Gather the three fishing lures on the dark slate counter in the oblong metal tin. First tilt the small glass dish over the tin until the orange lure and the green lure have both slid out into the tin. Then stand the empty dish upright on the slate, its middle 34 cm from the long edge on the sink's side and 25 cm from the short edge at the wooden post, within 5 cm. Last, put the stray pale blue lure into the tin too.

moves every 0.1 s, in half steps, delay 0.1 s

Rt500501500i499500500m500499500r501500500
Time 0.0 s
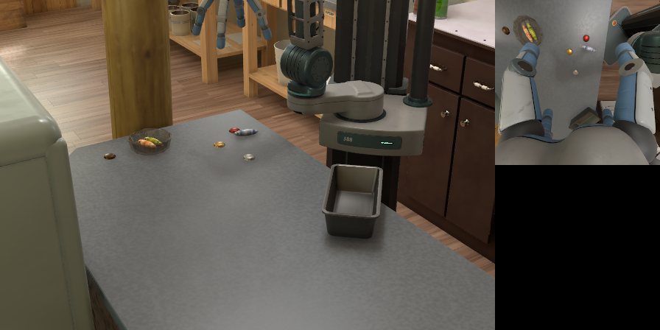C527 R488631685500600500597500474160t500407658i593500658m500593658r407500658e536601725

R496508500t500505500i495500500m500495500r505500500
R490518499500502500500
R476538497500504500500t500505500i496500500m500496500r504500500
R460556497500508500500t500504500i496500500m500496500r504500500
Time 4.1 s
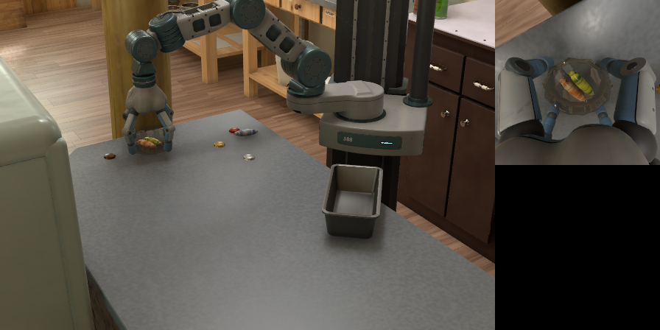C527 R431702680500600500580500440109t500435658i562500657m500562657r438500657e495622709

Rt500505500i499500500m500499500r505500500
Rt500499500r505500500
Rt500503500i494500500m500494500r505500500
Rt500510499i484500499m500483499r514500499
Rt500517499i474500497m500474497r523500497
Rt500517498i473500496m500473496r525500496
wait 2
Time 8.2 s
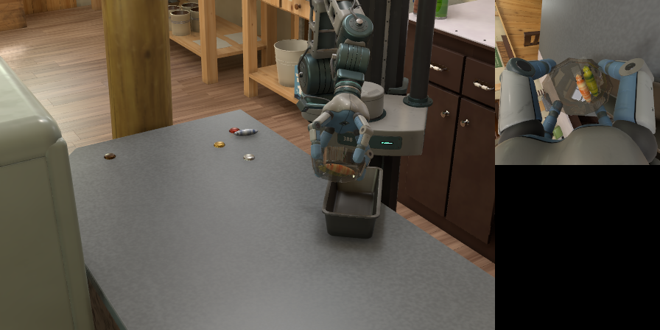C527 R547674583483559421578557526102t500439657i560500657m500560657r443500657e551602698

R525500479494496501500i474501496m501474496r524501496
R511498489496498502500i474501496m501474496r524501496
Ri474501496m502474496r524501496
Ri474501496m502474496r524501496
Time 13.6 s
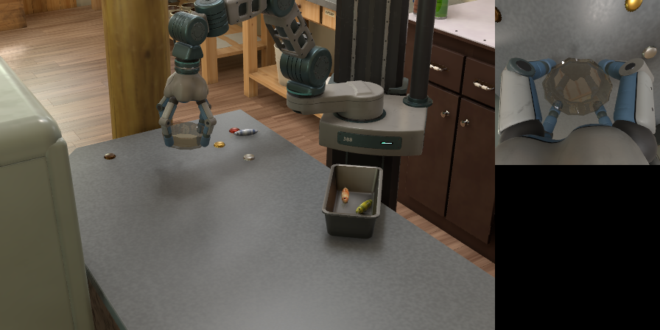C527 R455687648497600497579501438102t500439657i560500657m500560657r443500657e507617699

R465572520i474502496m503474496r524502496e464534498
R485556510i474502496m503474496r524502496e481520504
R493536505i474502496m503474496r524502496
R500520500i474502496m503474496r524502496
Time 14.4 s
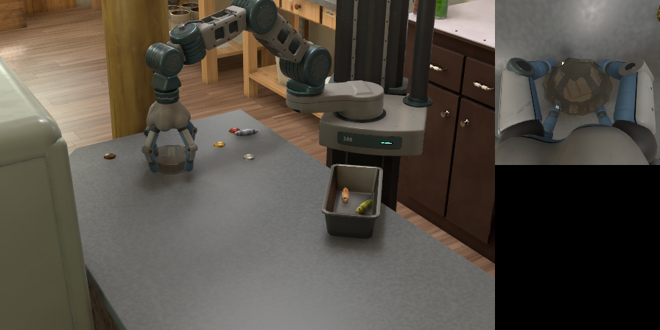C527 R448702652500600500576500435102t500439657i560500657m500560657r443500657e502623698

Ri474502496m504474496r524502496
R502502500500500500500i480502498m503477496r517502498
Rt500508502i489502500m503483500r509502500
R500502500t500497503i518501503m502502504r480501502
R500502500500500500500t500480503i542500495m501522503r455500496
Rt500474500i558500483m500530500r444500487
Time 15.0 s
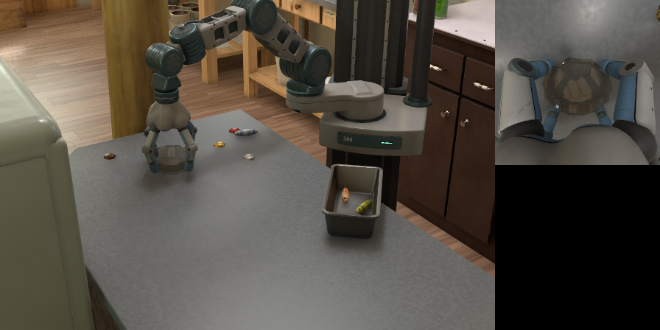C527 R448702652500600500576500435104t500437659i561500658m500560658r440500658e501623698

Rt500473497i550500479m500526498r455500484
Ri529500484m500517497r471500482
Ri512500491m500509498r484500487
Ri505500496r492500493
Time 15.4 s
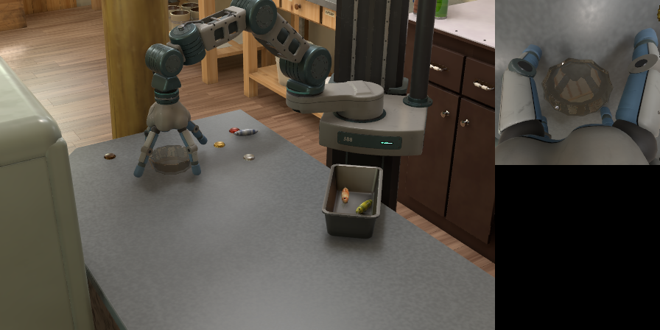C527 R448703652500600500576500435160t500408658i621500641m500590659r382500644e501623698

R500496500t500506500m500496499r496500496
R500486500t500512500m500489499
R504472502t500512500
R513450512500502500500t500511500m500489500
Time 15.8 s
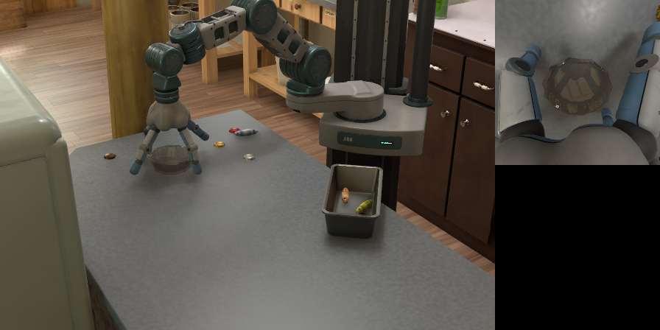C527 R448702652500600500576500435157t500413658i624500638m500588658r377500639e502623699

R525434525500504500500t500511500m500488500
R545434544500512500500t500512500m500488500
R561448560500520500500t500511500m500489500
R570466571500526498500t500511500m500489500
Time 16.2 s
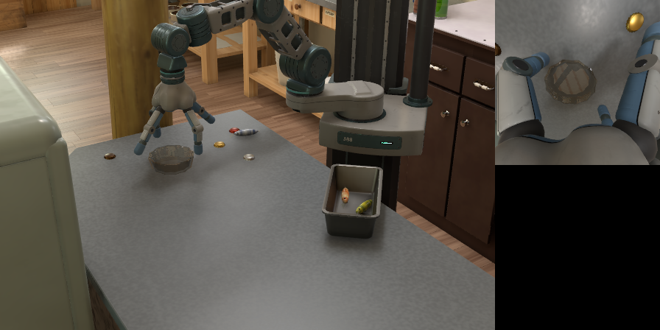C527 R453690657499600500573500432128t500427658i624500638m500574658r376500638e508615705

R574482575500528498500t500511500m500488500
R576496575502530498500t500511500m500488500
R578504576502532498500t500512500m500489500
R578512576500532498500t500512500m500488500
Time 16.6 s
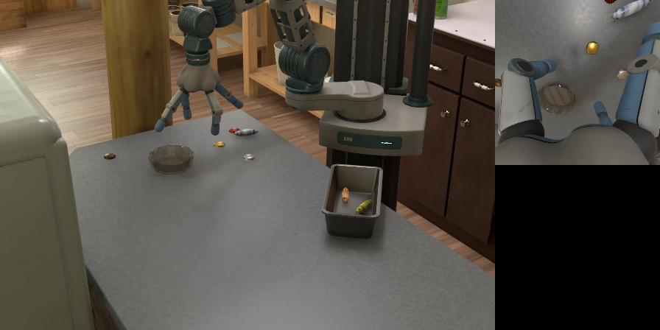C527 R469685672499600500558500419102t500441658i624500638m500562658r376500638e521605720

R578516576500532498500t500512500m500488500
R576522573500530498500t500505500m500488500
R572528569500526498500t500505500m500495500e548496570
R561532560502520496500m500495500
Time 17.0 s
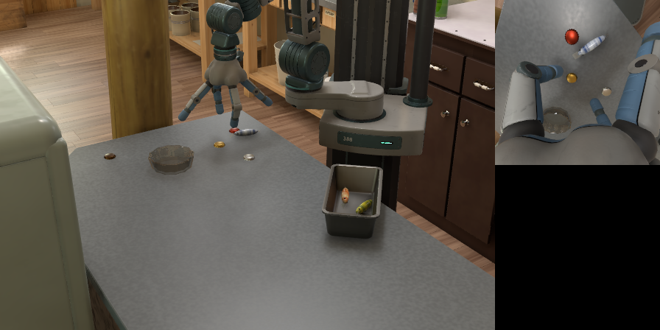C527 R487689690499600499536500407074t500454658i624500638m500547658r376500638e537601740

R547530548502516496500t500506499m500494499r501500501
R529528528500510498500t500501500m500498500r499500500
R516522514500506498500m500499500
R505512507
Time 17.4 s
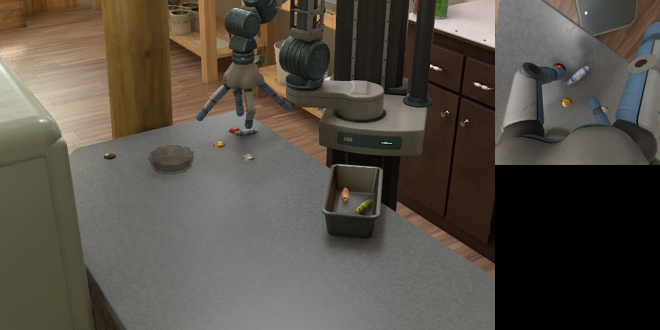C527 R495695698500600500526500404065t500458657i624500638m500543657r377500638e541601746

hold
R500500500500500500500
R500500500
Rt500507500m500494500
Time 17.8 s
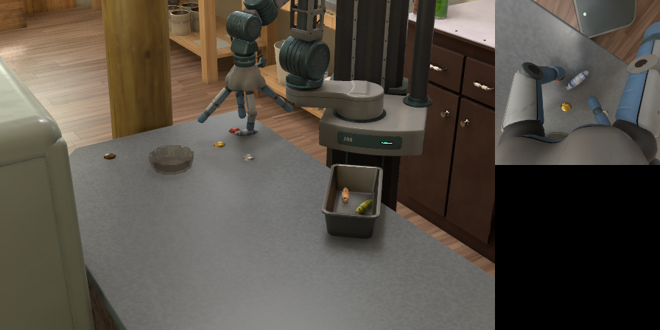C527 R496696699500600500525500403067t500457658i624500638m500543658r376500638e541601746

R500504498t500513500m500488500
R500508498t500513500m500488500
R500512498500502500500t500513500m500487500
R500512500t500503499m500497499
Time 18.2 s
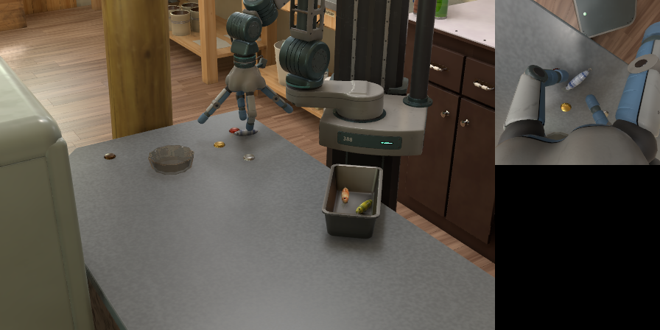C527 R496697699500600500525500403048t500467658i624500638m500534658r376500638e541601746

R502512500500502500500t500507497i498500502m500489496r502500502
R500510500500502500500t500502499i499500500m500497499r501500500
R500510500500502500500t500508498i498500502m500489497r502500502
R500512500500502500500t500511496i496500504m500485494r505500505
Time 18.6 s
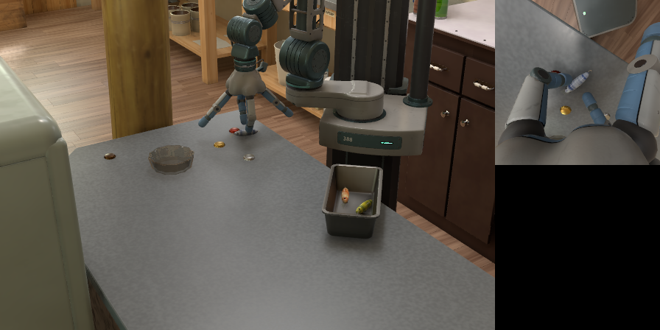C527 R496700699500600500524500403031t500475656i623500639m500525656r377500639e540601745

R500512500t500500502i501500499m500500502r499500499
R500510500500502500500t500500501i501500499m500499500r500500499
R500510500t500494503i503500497m500508504r497500497
R500512500t500497501m500505502
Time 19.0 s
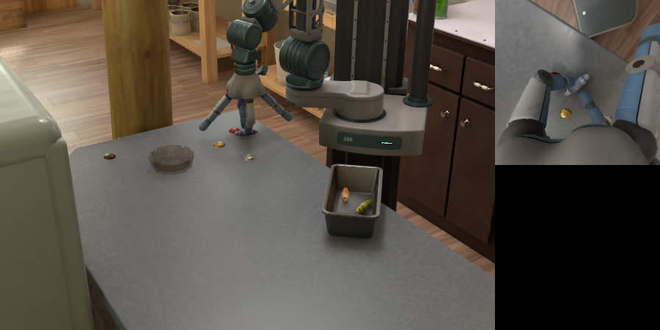C527 R496702699500600500522500403021t500479656i622500640m500519655r378500640e539601744

R500512500t500497501
R500510500
R500510500m500501501
R500510500
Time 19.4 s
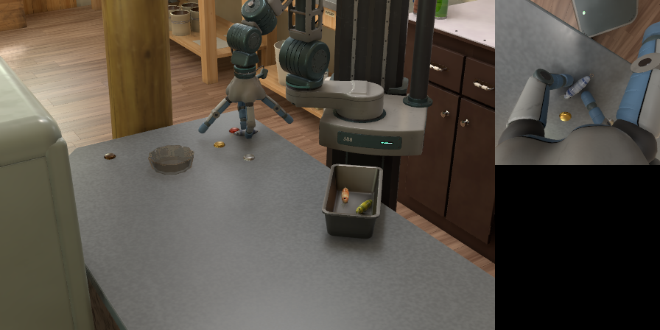C527 R496705699500600500522500402028t500476657i624500638m500524657r376500638e538601742

R500500500
Rm500501501
hold
hold
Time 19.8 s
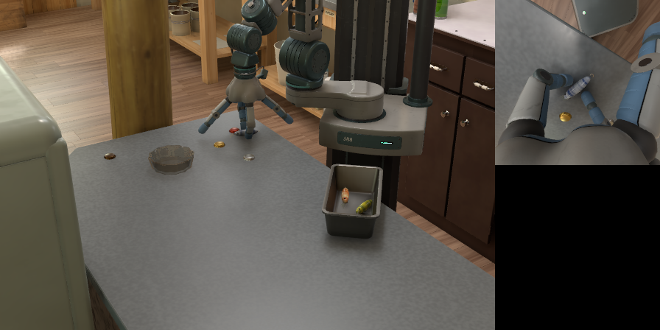C527 R496705699500600500522500402029t500476657i624500638m500524657r376500638e538601742

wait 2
Rt500504500m500496500
R500500500
Rt500505500m500495500
Rt500505500m500495500
R500498500t500505500m500495500
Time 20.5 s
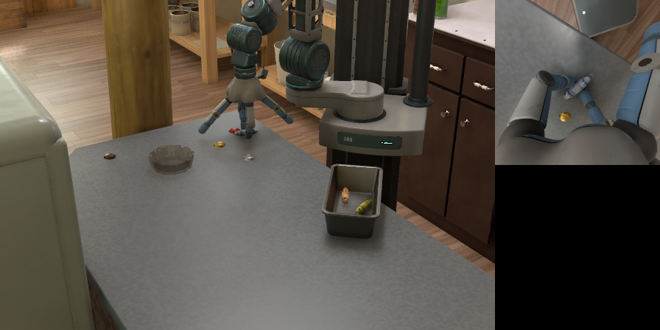C527 R496705699500600500522500402020t500480657i624500638m500520657r376500638e538601742

Rt500505500m500495500
Rt500503500m500498500
Rt500502498i499500501m500495497r501500501
Rt500505497i495500504m500490495r505500504
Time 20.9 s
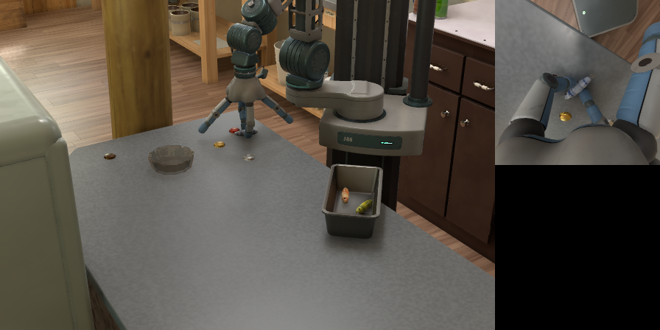C527 R496704699500600500522500402014t500484658i624500638m500517658r376500638e538601743

Rt500507496i493500506m500487493r507500506
hold
Rt500508496i493500505r507500505
Ri493500505r507500505
